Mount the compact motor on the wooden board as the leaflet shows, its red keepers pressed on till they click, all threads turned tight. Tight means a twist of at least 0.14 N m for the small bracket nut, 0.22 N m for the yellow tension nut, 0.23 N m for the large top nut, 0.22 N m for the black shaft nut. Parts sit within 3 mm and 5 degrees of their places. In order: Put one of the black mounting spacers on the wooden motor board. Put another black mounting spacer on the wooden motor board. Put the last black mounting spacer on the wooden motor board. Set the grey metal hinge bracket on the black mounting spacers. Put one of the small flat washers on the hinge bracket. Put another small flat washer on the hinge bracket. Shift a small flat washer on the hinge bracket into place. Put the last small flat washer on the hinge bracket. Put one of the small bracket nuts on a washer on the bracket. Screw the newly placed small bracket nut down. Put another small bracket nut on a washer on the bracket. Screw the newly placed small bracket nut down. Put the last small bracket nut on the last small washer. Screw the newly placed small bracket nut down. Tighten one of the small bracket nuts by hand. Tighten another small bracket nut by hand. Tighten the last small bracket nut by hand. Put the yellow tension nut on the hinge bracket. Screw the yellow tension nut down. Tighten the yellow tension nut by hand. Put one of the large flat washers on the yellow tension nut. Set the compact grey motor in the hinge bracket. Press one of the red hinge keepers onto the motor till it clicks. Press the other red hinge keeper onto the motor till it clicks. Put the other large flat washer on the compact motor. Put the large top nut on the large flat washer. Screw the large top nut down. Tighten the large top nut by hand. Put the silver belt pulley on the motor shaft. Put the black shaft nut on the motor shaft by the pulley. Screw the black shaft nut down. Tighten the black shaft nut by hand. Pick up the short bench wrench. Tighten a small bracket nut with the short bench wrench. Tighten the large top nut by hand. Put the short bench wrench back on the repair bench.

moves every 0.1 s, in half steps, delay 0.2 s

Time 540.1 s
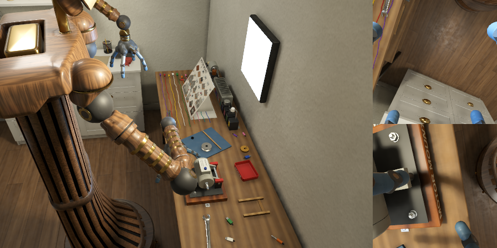C541 R504821526523594475439534571102t500443677i646500658m500564679r354500658e508744443 L418744669500600500485500401196t500610679i610500679m500390679r390500679e336611662

R519500489t500496501
R508498479t500493501
R499498475t500493501
R493498474t500490501
R489498474t500488502
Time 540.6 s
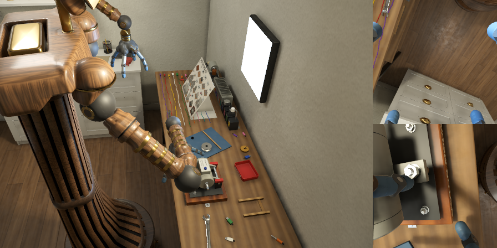C541 R509822526524594476434534567101t500444678i646500658m500564679r354500658e510741441 L418744670500600499485499401196t500610679i610500679m500390679r390500679e335611661

R481500472t500487502
R472500477t500493501
R476498491
R479498504t500502499
R483500510t500504499
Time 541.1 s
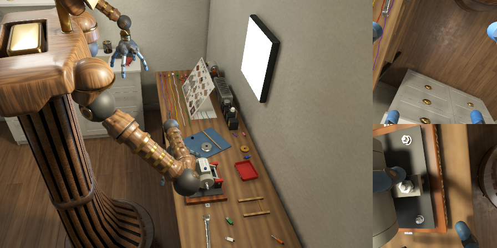C541 R506822521524594476434534567116t500429680i646500658m500564679r354500658e509740437 L419744669500600500485500401196t500610679i610500679m500390679r390500679e335611661

R489500513t500506499
R494500518t500509499
R501500521t500511499
R507498524t500514499
R515500524t500516499
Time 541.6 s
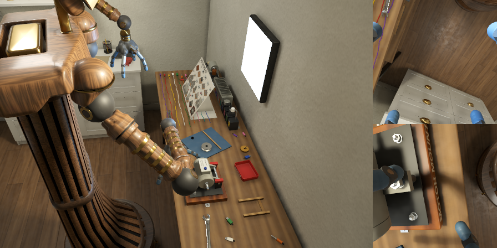C541 R503822523523594474437534570120t500425679i646500658m500564679r354500658e508743441 L419744669500600500485500401196t500610679i610500679m500390679r390500679e336611662

R520504521t500518499
R526504517t500520499
R532504514t500521498
R533506508t500521498
R531508505t500520498
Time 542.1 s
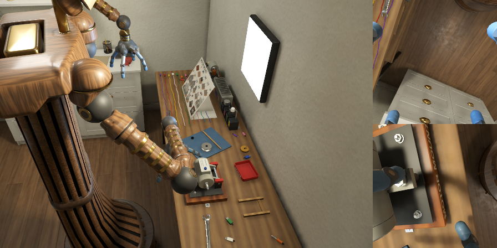C541 R505821524523593472441536572115t500430679i646500658m500564679r354500658e508744443 L418744669500600500485500401196t500610679i610500679m500390679r390500679e336611662

R526508501t500518498
R521510499
R512510497t500512499
R503510498t500509499
R497510499t500507500
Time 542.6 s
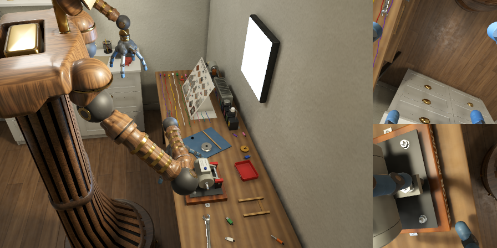C541 R506820522525593472440537571103t500441678i646500658m500564679r354500658e509742440 L418744669500600500485500401196t500610679i610500679m500390679r390500679e336611662

R491512501t500505500
R487510506t500505500
R485510509t500505500
R488510514t500505500
R496508516
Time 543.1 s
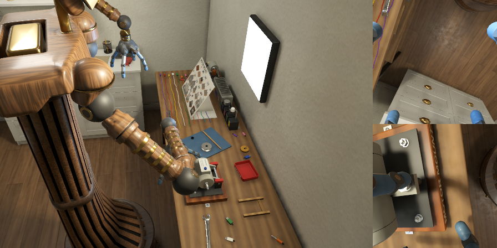C541 R504821522525593473437537569106t500439678i646500658m500564679r354500658e509742440 L419744670500600499485499401196t500610679i610500679m500390679r390500679e336611662

R505504520t500504500
R511500519t500501500
R516500514t500496501
R516500507t500494500
R518498499t500492500
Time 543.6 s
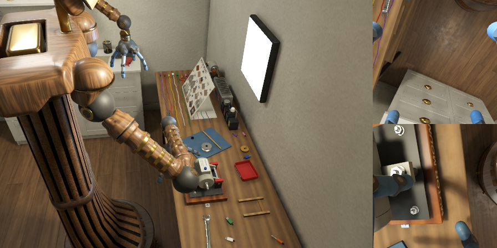C541 R505822527523594475435534568101t500443678i646500658m500564679r354500658e509743444 L419744670500600499485499401196t500610679i610500679m500390679r390500679e335611662

R517498494t500491501
R512500493t500489501
R506500491t500489501
Rt500490501
Rt500491501
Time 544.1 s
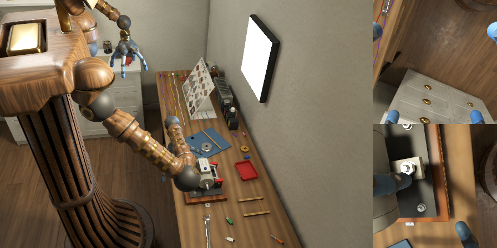C541 R508822528523594476434534568106t500439678i646500658m500564679r354500658e510742443 L418744669500600499485500401196t500610679i610500679m500390679r390500679e335611661

hold
hold
hold
R502500487
R505500481
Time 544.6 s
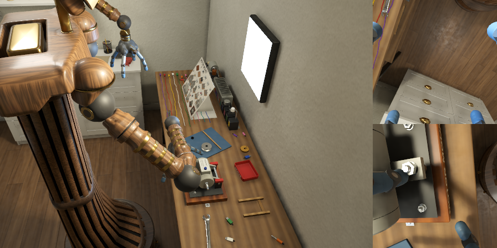C541 R508822528523594476434534567111t500433679i646500658m500564679r354500658e510741443 L418744669500600499485499401196t500610679i610500679m500390679r390500679e335611661

R503498475t500497500
R496498474
R489500478t500503500
R486500485t500504500
R483500492t500505500
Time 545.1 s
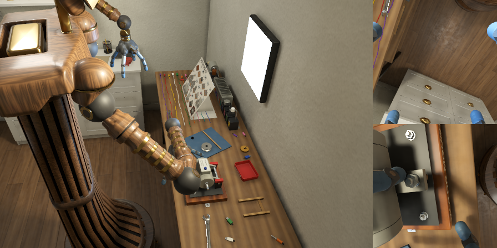C541 R508822522523594476435534568115t500430679i646500658m500564679r354500658e510740438 L419744669500600500485500401196t500610679i610500679m500390679r390500679e335611661

R479500496t500505500
R479498501t500506499
R481498507t500508499
R485500514t500509499
R493500519t500510499
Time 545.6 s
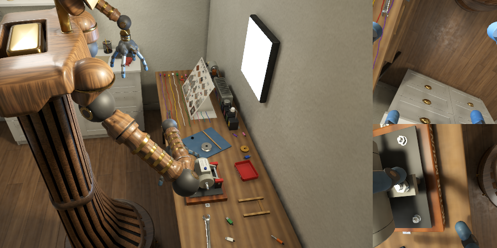C541 R504822522523594475435534568115t500429679i646500658m500564679r354500658e508742438 L419744669500600499485499401196t500610679i610500679m500390679r390500679e335611662

R502500522t500511499
R507500526t500512499
R505498527
R499494529t500510499
R495486515t500501500e520482518
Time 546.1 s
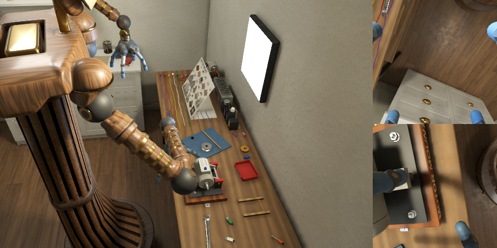C541 R502821527523594475438534570105t500440678i646500658m500564679r354500658e508744444 L418744669500600500485500401196t500610679i610500679m500390679r390500679e336611662

R492476502t500495501e533466513
R495482496t500493501e525472506
hold
hold
hold
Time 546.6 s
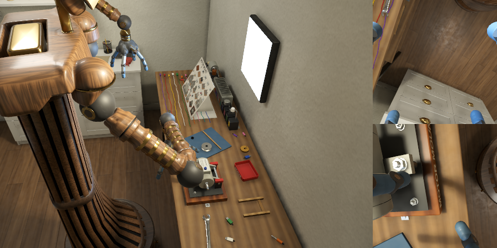C541 R502818529524594475435534568109t500436679i646500658m500564679r354500658e513739447 L418744669500600500485500401196t500610679i610500679m500390679r390500679e335611661

R502512499
R504522495
R509518488
R513508483
R515500491
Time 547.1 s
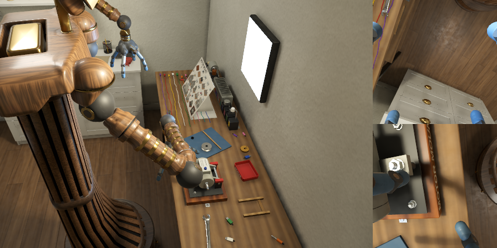C541 R503822528523594475435534568109t500435679i646500658m500564679r354500658e512740446 L419744670500600499485499401196t500610679i610500679m500390679r390500679e335611662

R518500499
R522500498t500494500
R522500494
R519500486t500490501
R514500480t500489502
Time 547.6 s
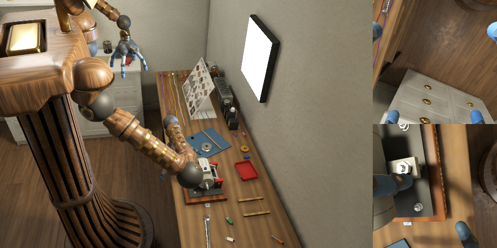C541 R507822528523594475435534568103t500441678i646500658m500564679r354500658e513738445 L418744670500600499485499401196t500610679i610500679m500390679r390500679e335611662

R503500475t500490502
R496500474t500492501
R488500477
R485500483t500501500
R483498492t500504500
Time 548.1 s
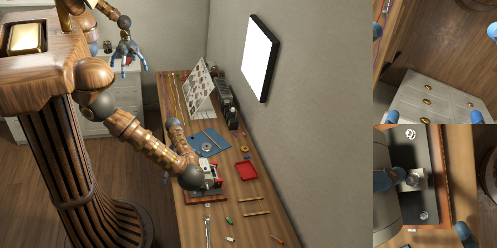C541 R508822523523594476435534568116t500429679i646500658m500564679r354500658e513737440 L419744669500600500485500401196t500610679i610500679m500390679r390500679e335611661

R481498495t500506499
R481500500t500507499
R483500506t500508499
R485500514t500509499
R491500520500498500500t500510499
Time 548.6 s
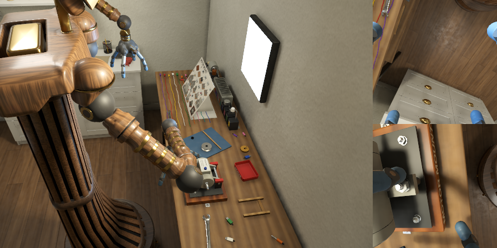C541 R504822522524594475435534568115t500430679i646500658m500564679r354500658e512738440 L419744669500600499485499401196t500610679i610500679m500390679r390500679e335611662

R500502523t500511499
R509504523t500511499
R518502522t500513499
R525502522t500514499
R530502519t500515499
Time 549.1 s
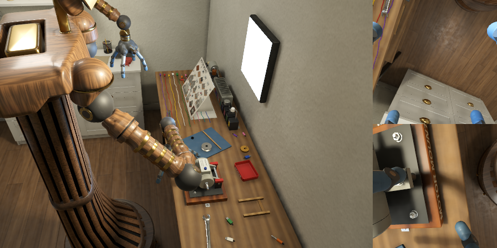C541 R503822524523593473439536570115t500430679i646500658m500564679r354500658e511740444 L418744669500600500485500401196t500610679i610500679m500390679r390500679e336611662

R534502514t500515498
R537502510t500515498
R535504507t500514498
R530504503
R525506499t500509499
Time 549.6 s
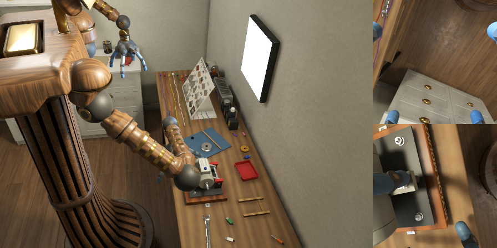C541 R505821523523593472442536573107t500438678i646500658m500564679r354500658e511740443 L417744669500600500485500401196t500610679i610500679m500390679r390500679e336611662

R517506497t500506500
R510506497t500503501
R502508499t500501501
R496508500t500498501
R491508505t500497501
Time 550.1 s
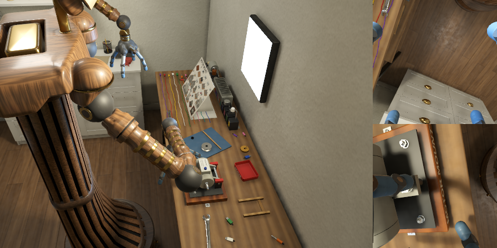C541 R506821521525593473439537570101t500444678i646500658m500564679r354500658e512738441 L418744669500600499485500401196t500610679i610500679m500390679r390500679e336611662

R489506509t500497501
R491506512t500498501
R496506516
R502504520
R506502522
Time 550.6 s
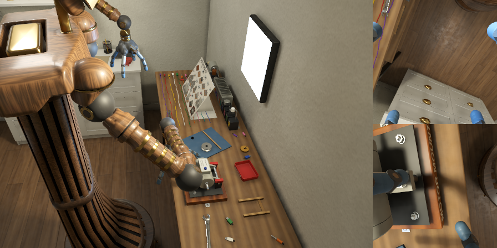C541 R503821524525593473437536568113t500432680i646500658m500564679r354500658e512739443 L419744669500600500485500401196t500610679i610500679m500390679r390500679e336611662

R502500527t500509499
R495496531t500511499
R495484526t500515498
R497474523t500519498e525474518
R501474521t500522497e529470520
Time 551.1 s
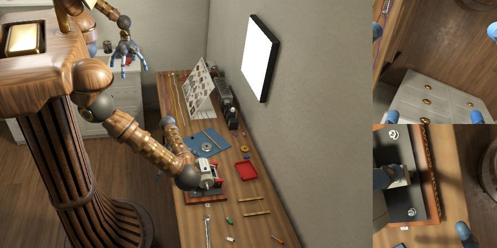C541 R501821526522594474439534572121t500424680i646500658m500564679r354500658e511741445 L419744669500600500485500401196t500610679i610500679m500390679r390500679e336611662

Rt500502499e516482511
Rt500494501
Rt500492501
hold
R500500496
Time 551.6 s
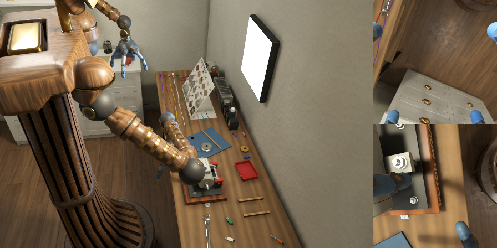C541 R502818530524594475435534568106t500438678i646500658m500564679r354500658e515737448 L418744670500600499485499401196t500610679i610500679m500390679r390500679e335611662

R500500496
R500500496
hold
hold
hold
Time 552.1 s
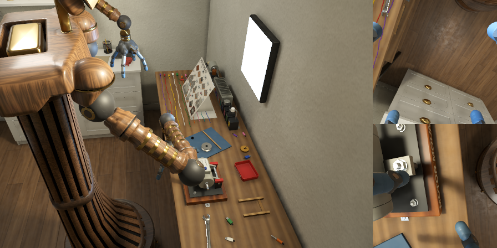C541 R502818529524594475435534567109t500435679i646500658m500564679r354500658e514737447 L419744670500600499485499401196t500610679i610500679m500390679r390500679e335611662

hold
R501492495502500499500t500505500m500495500
R505486492506500499500t500510500m500489500
R511488484514502496500t500512500m500488500
R518494475523504491500t500512500m500488500
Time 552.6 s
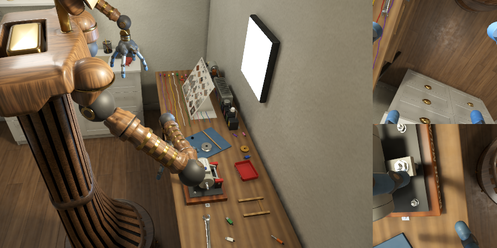C541 R503817528524594477435533568100t500440679i646500658m500560679r354500658e515736445 L419744669500600499485499401196t500610679i610500679m500390679r390500679e335611662

R522496468528504488500t500512498m500488497
R524496467532504487500t500512493m500488493
R526496466533506489500t500511489m500489490
R526496466533506489500t500512487m500489487
R526496466534504486500t500511491m500488491
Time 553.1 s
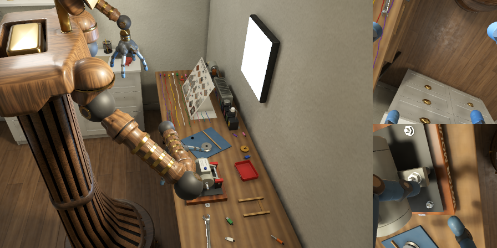C541 R508816522532595498440522577064t500459674i646500658m500542674r354500658e511732427 L418744669500600499485499401196t500610679i610500679m500390679r390500679e335611662

R525496468534504486500t500508496m500489495
R524496469530504489500m500490499
R518498472524502490500t500502500
R514498480519502493500t500503499m500495499
R508498486513502494500t500505499
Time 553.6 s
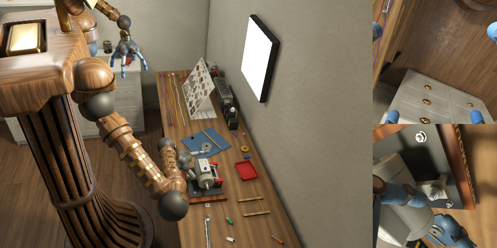C541 R516815515544586525445504584033t500472663i646500658m500525663r354500658e495725397 L418744669500600499485499401196t500610679i610500679m500390679r390500679e335611662

R505500492t500503499m500496498
R501502497t500508495i496500503m500487492r505500504
R499510498t500501500i499500500m500498499r501500500
R499520498t500500502i501500499m500504503r499500499
R499524498
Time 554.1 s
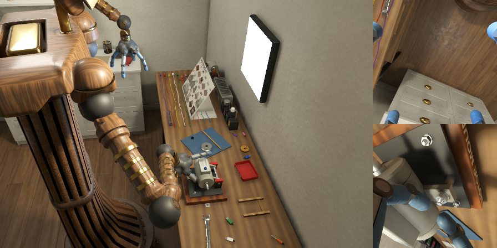C541 R518815513546584529446500584015t500480660i643500660m500515658r357500660e491725393 L419744669500600499485499401196t500610679i610500679m500390679r390500679e336611662

R498522497m500504502
R498512497
hold
hold
R499500498t500505500m500495500
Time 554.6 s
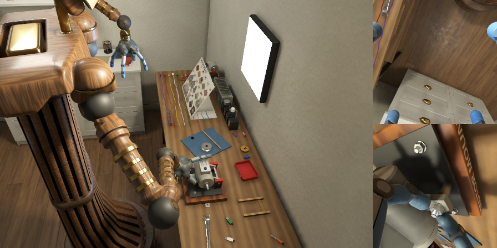C541 R518820513546584529446500584024t500478663i646500658m500522663r354500658e490727394 L418744669500600500485500401196t500610679i610500679m500390679r390500679e336611662

hold
Rt500505500m500495500
Rt500505500m500500499
Rt500505500m500501500
Rt500501499m500498499
Rt500509492i496500503m500483488r504500503
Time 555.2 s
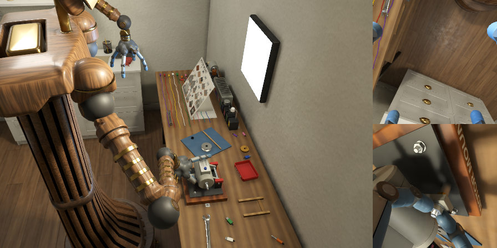C541 R518820513546584529446500584014t500485663i646500658m500519663r354500658e490727394 L418744669500600499485500401196t500610679i610500679m500390679r390500679e336611662

Rt500517483i492500506m500470474r508500506
Rt500524477i492500506m500463463r508500506
Rt500523478i492500506r508500506
Ri492500506r508500506
Ri492500505r508500505
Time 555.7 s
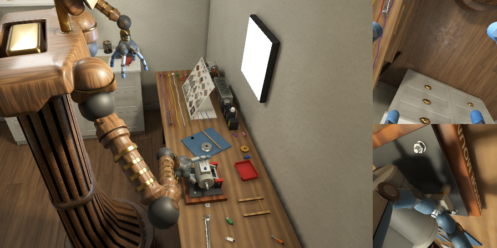C541 R518820513546584529446500584011t500487662i637500664m500517663r363500664e490727394 L418744669500600499485500401196t500610679i610500679m500390679r390500679e336611662

Ri492500505r508500505
Ri492500505r508500505
Ri492500504m500464462r508500505
Ri492500504
Ri493500504
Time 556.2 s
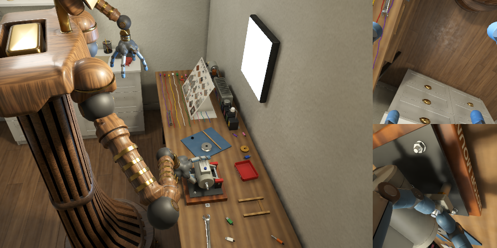C541 R518820513546584530446500584011t500487662i625500672m500517663r365500665e490727394 L418744669500600499485500401196t500610679i610500679m500390679r390500679e336611662

hold
Ri495500503
hold
hold
R499500498500516500500
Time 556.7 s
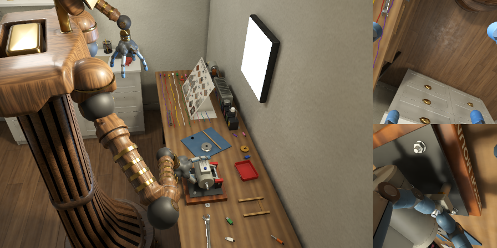C541 R518820513546584530446500584011t500487662i616500677m500517663r365500665e490727394 L418744669500600499485500401196t500610679i610500679m500390679r390500679e336611662

R498500501500532500500
R498500501500536500500
R498500501500536500500r508500505
R500500500500538500500
R500500500500538500500
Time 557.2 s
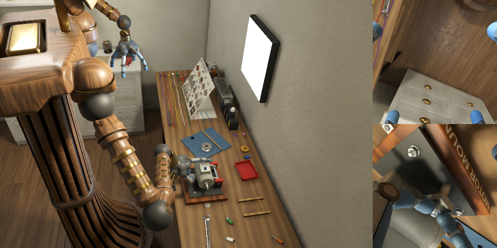C541 R518820513552584518468500595010t500486662i616500677m501516662r368501667e483739399 L418744669500600500485500401196t500610679i610500679m500390679r390500679e336611662

R501500502500538500500r507499504
R501500502500538500500
R501500502500538500500e462558549
R501500502503536501500
R501500502503522501500
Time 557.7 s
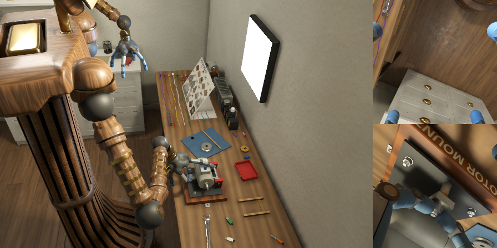C541 R517820513555584498503501600010t500486662i616500677m501516662r369502668e474755411 L418744669500600500485500401196t500610679i610500679m500390679r390500679e336611662

hold
Rm498465463r507497504
hold
R502500499503504501500
R500500500503514501500
R501500502502524499500r506498504
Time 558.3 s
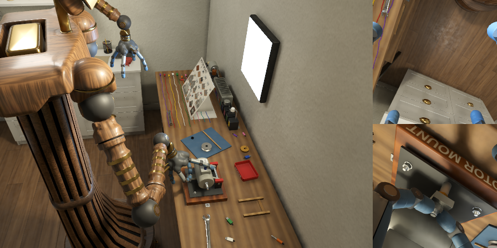C541 R517820513554584493512501599010t500486662i616500677m501516662r368502667e471758414 L418744669500600500485500401196t500610679i610500679m500390679r390500679e336611662

R501500502502530499500
R501500502503530501500
R501500502504530500500
R501500502504528500500
R501500502503518501500r506499504
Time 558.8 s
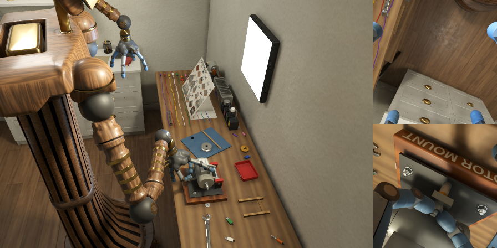C541 R517820513552583481533501594010t500486662i616500677m501516662r366501666e466766424 L418744669500600499485500401196t500610679i610500679m500390679r390500679e336611662

Rr506499503
Rr506500503
Rr505500503
hold
Rm497465463r504500502
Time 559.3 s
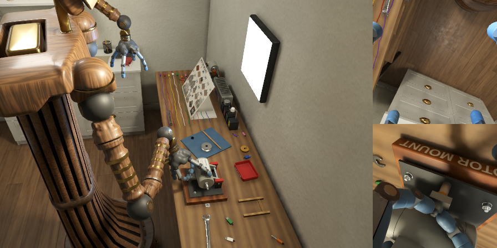C541 R517820513549584476543500590010t500486662i616500677m501516662r378500673e463768427 L418744669500600500485500401196t500610679i610500679m500390679r390500679e336611662

Rt500519483m498471474r503500502
Rt500507495m499489493r501500501
Rt500499500m500501500r499500500
Rt500499500
Rt500498500m501503500
Rt500498499m500503500
Rt500494499i506500497m500506500r497501498
Rt500494500i517500491m499507501r490501494
Ri517500491m499508501r485501491
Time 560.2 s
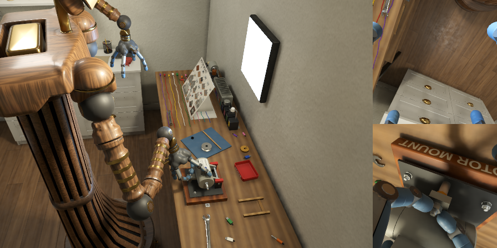C541 R517820513549584477543500590015t500482663i616500677m501518662r376499673e463768427 L418744669500600499485499401196t500610679i610500679m500390679r390500679e336611662

Rt500499500i516500490m498507502r485500490
Ri514500490m498507503r488500491
Ri512500491m497507504r493500494
Ri508500493r496500496
Rm497507504r498500498
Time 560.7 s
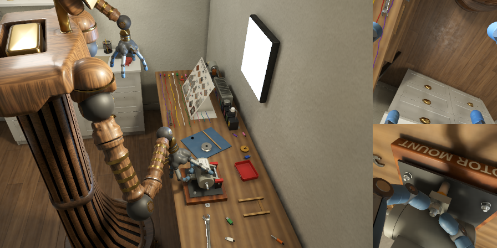C541 R517820513549584477543500590024t500477663i638500665m502521661r359500662e464768427 L418744669500600499485500401196t500610679i610500679m500390679r390500679e336611662

Ri503500497m496507504
R503500498500500500500i505500496m496507504
R503500498500494500500m496507504
R503500498500488500500i503500497m496507504
R503500498500480500500m496507504e512486474
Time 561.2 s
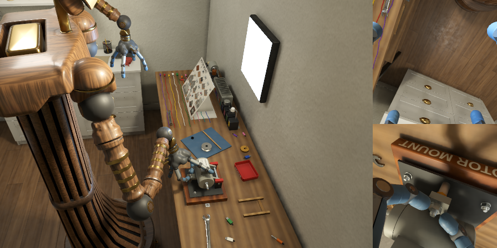C541 R517820513550584477542500591025t500477663i645500659m501522662r354500658e464767426 L418744669500600499485499401196t500610679i610500679m500390679r390500679e336611662

R502500499500472500500
R501500497500466500500
R500498496501464502500
R500498496503464501500m502496499
R498500497503462501500m503494497
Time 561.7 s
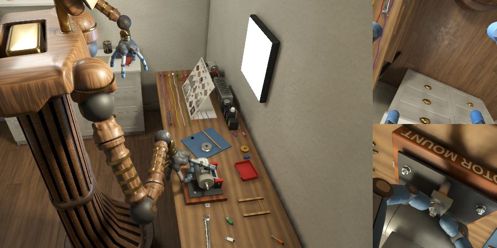C541 R518820513554583488522501598031t500477663i646500657m497528666r354500658e469762418 L418744669500600499485499401196t500610679i610500679m500390679r390500679e336611662

R500498496500462500500
R500500496500462500500
R500500496501462502500e529444455
R500498496501462502500
R501498495501462502500
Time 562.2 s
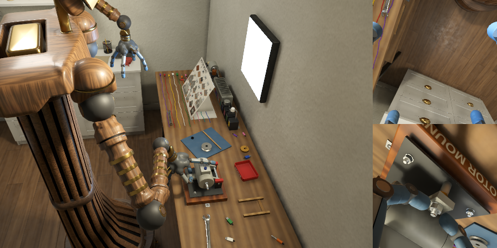C541 R518820513555583507487501599026t500477662i646500657m500523663r354500658e479748405 L418744669500600499485499401196t500610679i610500679m500390679r390500679e335611662

R501500495500462500500
R500500496502466499500
R500498496503470501500
R500498496501478502500
R499498498501484502500
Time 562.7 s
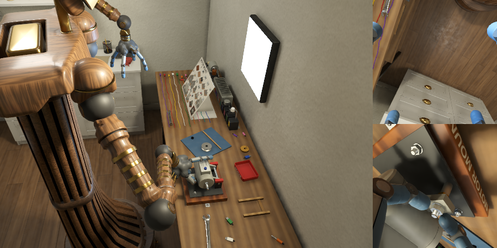C541 R518820513548584526451501587026t500478662i646500657m500523663r354500658e489729395 L419744669500600499485499401196t500610679i610500679m500390679r390500679e336611662

hold
hold
hold
Rt500504501m500495500
hold
Rt500505500m500495500
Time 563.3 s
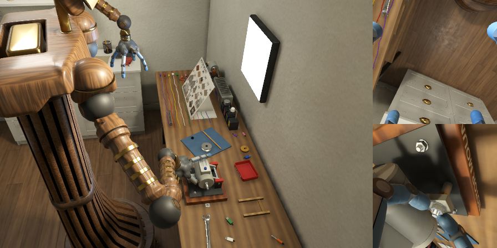C541 R518820513545584531443500582026t500478662i646500657m500523663r354500658e491725394 L419744669500600500485500401196t500610679i610500679m500390679r390500679e335611662

Rt500506500m500495500
Rt500505500m500500499
Rt500505500
Rt500505496i498500502m500490494r501500501
R499500498t500513487i493500506m500475481r506500505
